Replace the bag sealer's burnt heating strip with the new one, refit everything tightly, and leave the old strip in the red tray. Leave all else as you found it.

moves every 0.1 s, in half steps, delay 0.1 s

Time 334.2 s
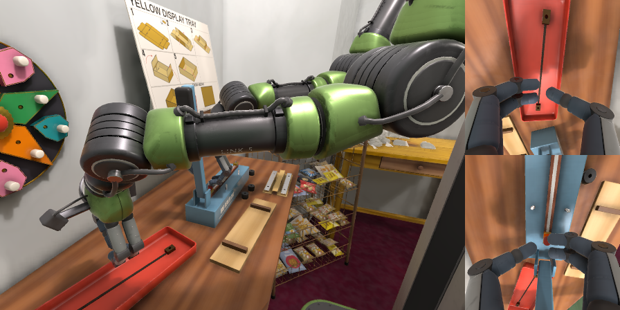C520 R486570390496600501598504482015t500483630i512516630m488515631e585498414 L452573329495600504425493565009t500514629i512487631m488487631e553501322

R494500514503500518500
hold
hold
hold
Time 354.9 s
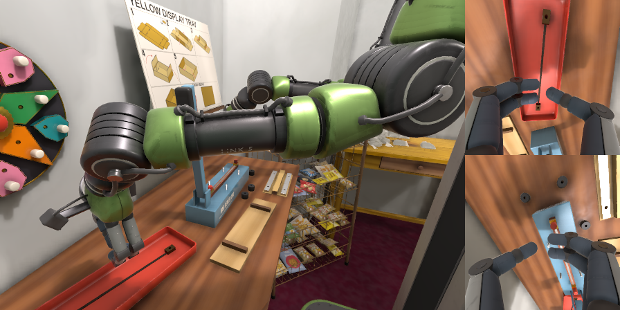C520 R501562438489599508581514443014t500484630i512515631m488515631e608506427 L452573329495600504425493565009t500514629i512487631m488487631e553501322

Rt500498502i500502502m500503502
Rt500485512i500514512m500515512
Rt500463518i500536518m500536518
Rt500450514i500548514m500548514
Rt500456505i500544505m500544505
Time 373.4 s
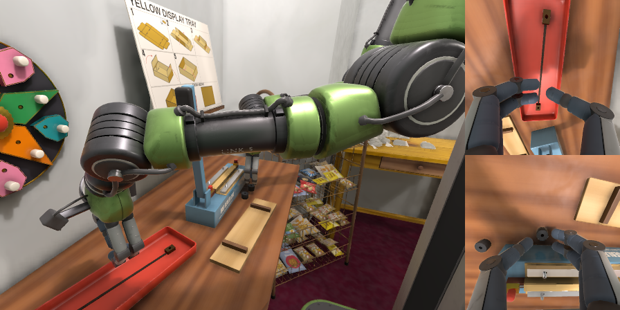C520 R520581421499600495481495402029t500476646i512522646m488522646e599504423 L452573329495600504425493565009t500514629i512487631m488487631e553501322

R502526501
R502522501
R502514501
R502508501
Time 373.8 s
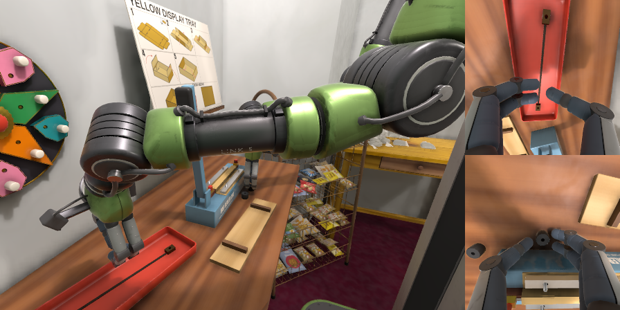C520 R519586421499600495481495402029t500476646i512522646m488522646e598503423 L452573329495600504425493565009t500514629i512487631m488487631e553501322

hold
hold
hold
Rt500505500i500496500m500496500
Ri500495500m500495500
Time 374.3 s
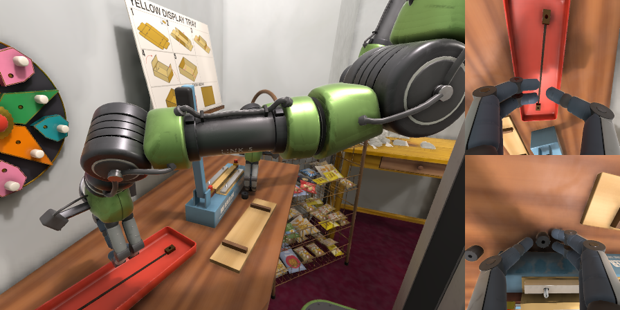C520 R519587421499600495481495402029t500476646i512522646m488522646e597503423 L452573329495600504425493565009t500514629i512487631m488487631e553501322

Rt500505500
Rt500505500i500495500m500495500
Rt500505500i500495500m500495500
Rt500502500i500498500m500498500
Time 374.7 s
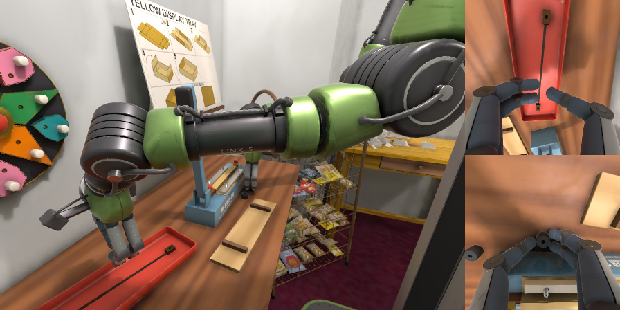C520 R519587421499600495481495402019t500482646i512518646m488518647e597503423 L452573329495600504425493565009t500514629i512487631m488487631e553501322

Rt500504498i500498499m500498499
Rt500508497i500495498m500495498
Rt500511495i500493497m500493497
Rt500509496m500492497
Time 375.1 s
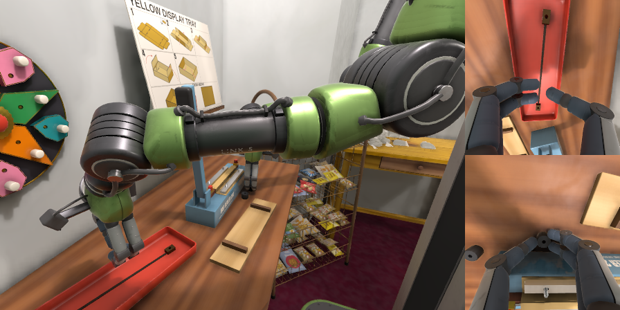C520 R519587421499600495481495402015t500484645i512516646m488516647e597503423 L452573329495600504425493565009t500514629i512487631m488487631e553501322

R501498502t500509496i500491497m500491497
R501494502t500509497
R502488501
R502476501
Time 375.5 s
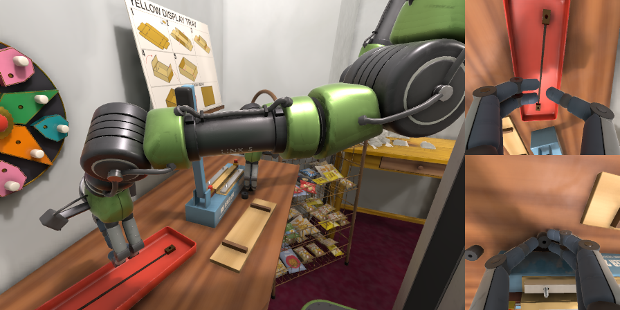C520 R519587421499600495481495402014t500485644i512516646m488516646e597503423 L452573329495600504425493565009t500514629i512487631m488487631e553501322

R504468499
R504456493500492500500
R506452484500486500500
R505452474502476501500
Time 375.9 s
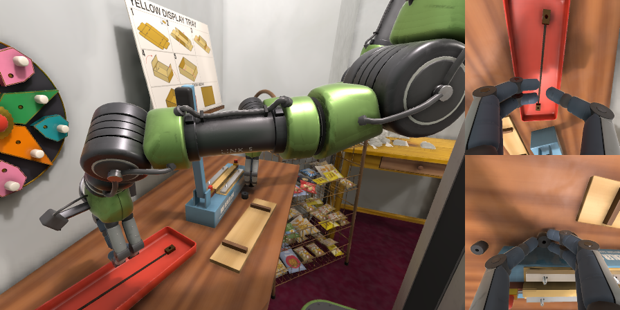C520 R519582421499600495482495402014t500485645i512515646m488515646e599504423 L452573329495600504425493565009t500514629i512487631m488487631e553501322

R505456467502470501500
R502460466504462501500
R499464467502458501500
R493466471502454501500
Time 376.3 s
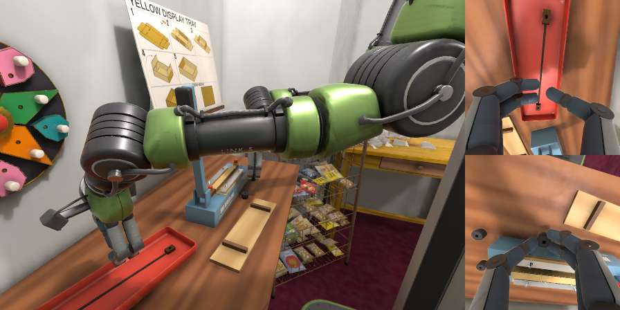C520 R520574416500600496498496400014t500485645i512515646m488515646e603505422 L452573329495600504425493565009t500514629i512487631m488487631e553501322

R490468474502452499500
R489472476502452499500
R485474477502452499500
R484476480502454499500
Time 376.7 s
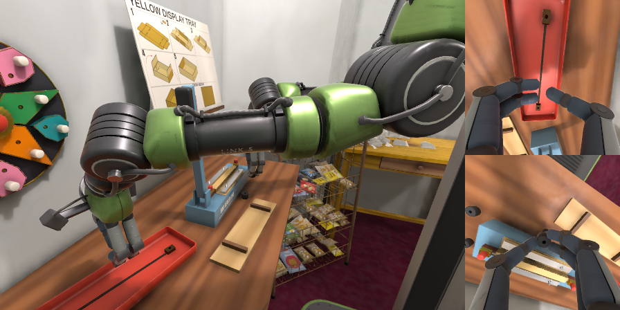C520 R518569411500600498526498403014t500485645i512515646m488515646e604505422 L452573329495600504425493565009t500514629i512487631m488487631e553501322

R482478482500454500500
R482482482500452500500
R480484483500452500500
R478488483500452500500
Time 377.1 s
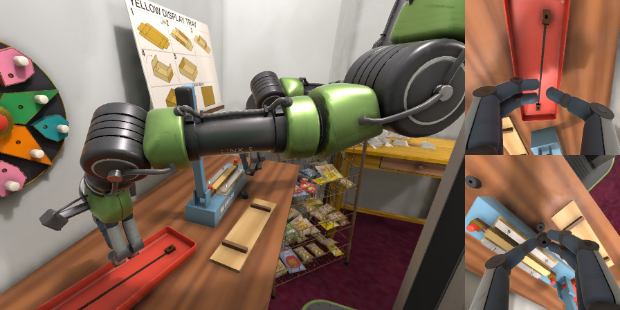C520 R515566408502600499552498414014t500485645i512515646m488515646e605505422 L452573329495600504425493565009t500514629i512487631m488487631e553501322

R478490483500454500500
R476494484500454500500
R476494484498452501500
R475496487498452499500
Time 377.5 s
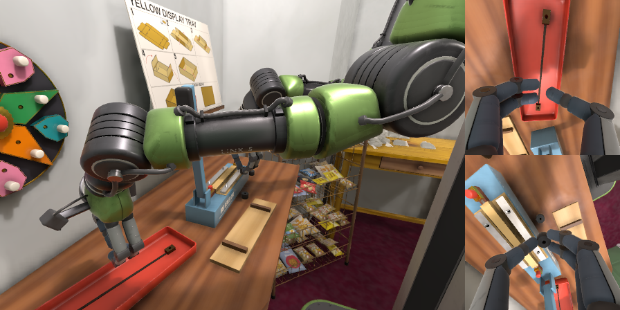C520 R511564405502600500573498432014t500485645i512515646m488515646e604505421 L452573329495600504425493565009t500514629i512487631m488487631e553501322

R475496487498452499500
R473496487498454499500
R473496485498454499500
R473496487498454501500
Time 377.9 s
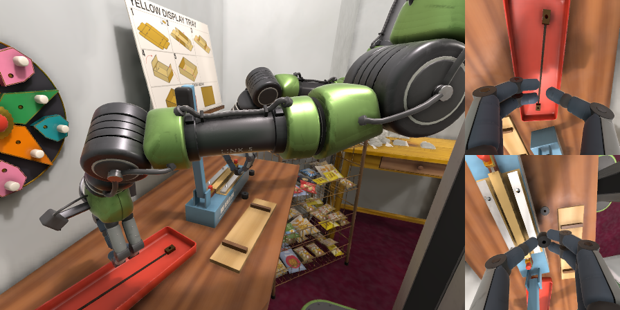C520 R506563402504600500590496456014t500485645i512515646m488515646e602504421 L452573329495600504425493565009t500514629i512487631m488487631e553501322

R475498487498454501500
R476500488498458501500
R478502490498462499500
R483508492498468499500
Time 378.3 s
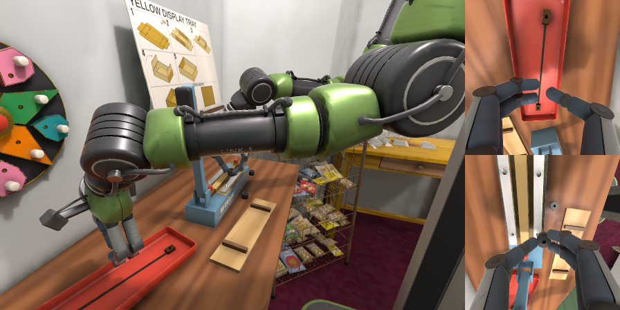C520 R501563399504600500598496481014t500485645i512515646m488515646e599504421 L452573329495600504425493565009t500514629i512487631m488487631e553501322

R488514495498474499500
R493522496498484501500
R498526499500492500500
R502520499500496500500
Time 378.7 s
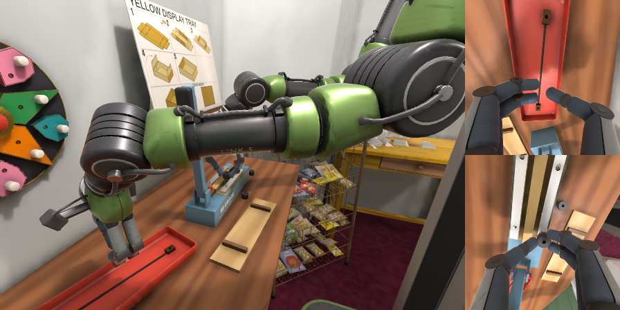C520 R498566398505600500600495498014t500485645i512515646m488515646e596503421 L452573329495600504425493565009t500514629i512487631m488487631e553501322

hold
hold
hold
hold
R502502501
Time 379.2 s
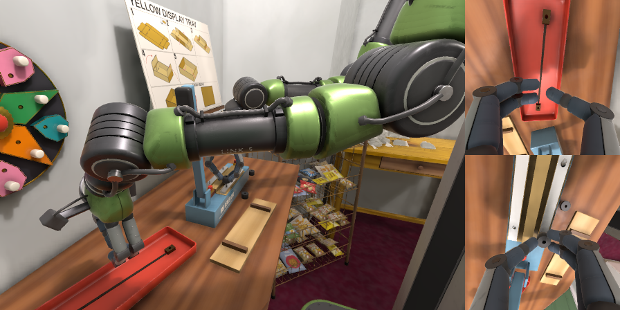C520 R498568398506600500600494500014t500485645i512515646m488515646e596503420 L452573329495600504425493565009t500514629i512487631m488487631e553501322

R504504501
R504506501
R504506501
R502508501
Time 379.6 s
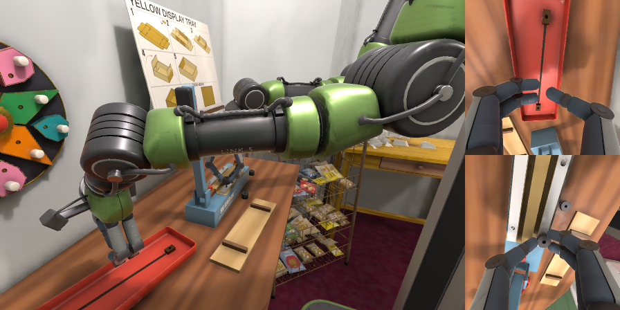C520 R498569398506600500600494499014t500485645i512515646m488515646e596503420 L452573329495600504425493565009t500514629i512487631m488487631e553501322

R502508501
R502508501
R502508501
hold
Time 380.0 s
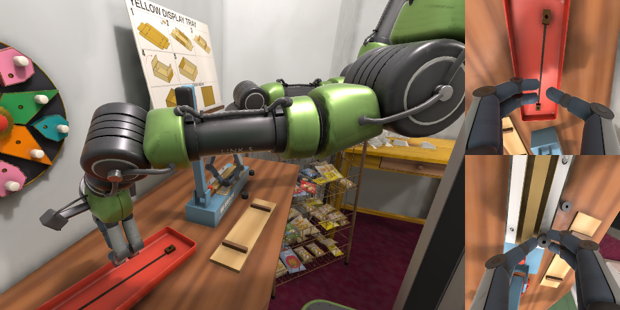C520 R498571398506600500600494499014t500485645i512515646m488515646e596503420 L452573329495600504425493565009t500514629i512487631m488487631e553501322

hold
hold
R502500501500524500500
R504500501500552500500
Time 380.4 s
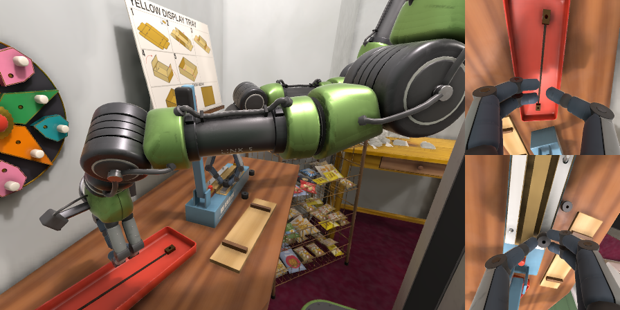C520 R498571398506600500600494499014t500484645i512515646m488515646e596503420 L452573329495600504425493565009t500514629i512487631m488487631e553501322

R504500501500586500500
R505500503502610499500
R505500503502626499500
R505500503502634499500
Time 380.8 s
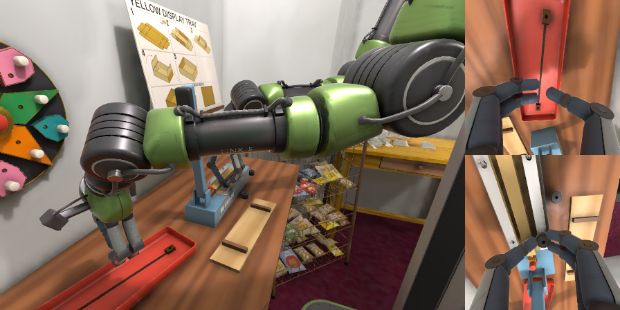C520 R498571398506600497587494451014t500484645i512515646m488515646e593501418 L452573329495600504425493565009t500514629i512487631m488487631e553501322

R505500503502636501500
R505500503502634501500
R504498501502634499500
R504498501501634498500
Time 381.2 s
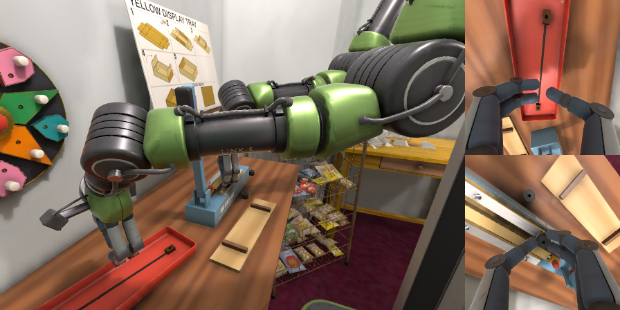C520 R499572398501600494527494404014t500484645i512515646m488515646e584497414 L452573329495600504425493565009t500514629i512487631m488487631e553501322

R504498501501636498500
R504500501501634498500
R504498501501634498500
R504498499499634498500
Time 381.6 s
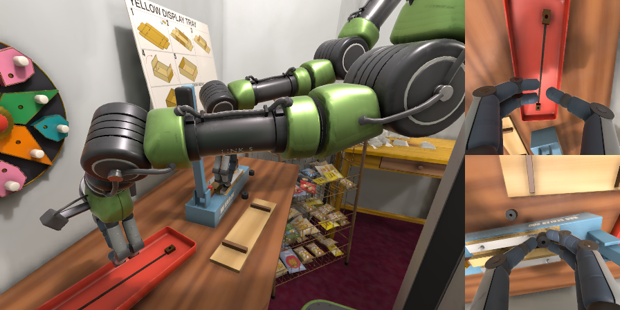C520 R499572398497600495450494413014t500484645i512514646m488515646e572490411 L452573329495600504425493565009t500514629i512487631m488487631e553501322

R504498499499636498500
R504498499499636498500
R504498499499636498500
R504498499500634500500
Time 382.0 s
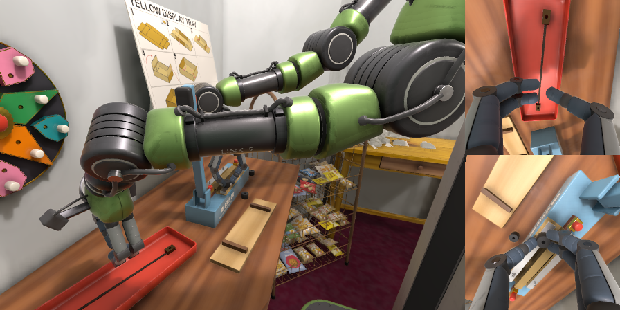C520 R499572398495600499403495475014t500484645i512514646m488515646e564484413 L452573329495600504425493565009t500514629i512487631m488487631e553501322

R502498499498634501500
R502498499498634501500
R502498499498636501500
R502498499498636501500
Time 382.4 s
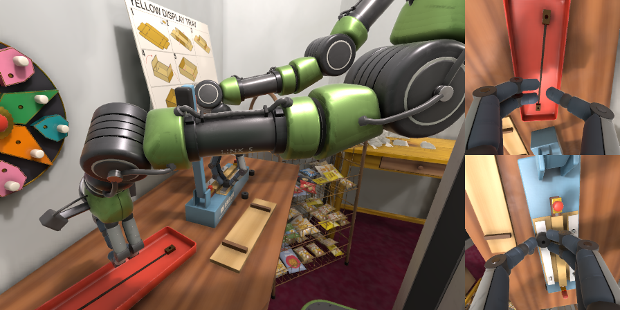C520 R499572398495600504414494550014t500484645i512514646m488515646e567487418 L452573329495600504425493565009t500514629i512487631m488487631e553501322

R500498500498636501500
R500498500496636501500
R500498500496636501500
R501498502498636501500
